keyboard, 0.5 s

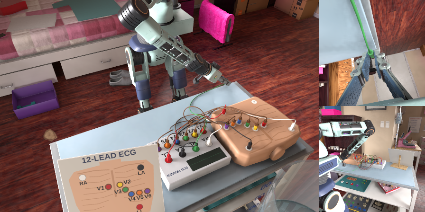R 349 816 1038, 70 64 32, -43 2 90, 13. Base. Camera 860, 0 69 72, 100 0 0

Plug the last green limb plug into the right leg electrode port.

> a2 r78 s16 k11 q10 j10 x13
